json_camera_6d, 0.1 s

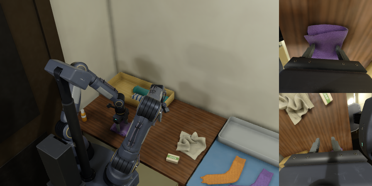R 100 167 1694, 2 81 59, -77 39 -50, 39. L -112 216 1901, 5 78 63, 57 -54 62, 72. Base. Camera 1376, -5 -78 -63
{"right": {"position": [0.100, 0.167, 1.694], "rotation": [0.636, 0.447, -0.629, -0.771, 0.390, -0.503], "gripper": 0.039}, "left": {"position": [-0.112, 0.216, 1.901], "rotation": [-0.822, -0.323, 0.468, 0.567, -0.540, 0.622], "gripper": 0.072}, "base": [0.000, 0.000, 0.000]}

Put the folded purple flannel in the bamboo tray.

{"right": {"position": [0.099, 0.167, 1.695], "rotation": [0.636, 0.446, -0.629, -0.771, 0.390, -0.503], "gripper": 0.039}, "left": {"position": [-0.113, 0.218, 1.903], "rotation": [-0.823, -0.322, 0.468, 0.566, -0.540, 0.623], "gripper": 0.071}, "base": [0.000, 0.000, 0.000]}
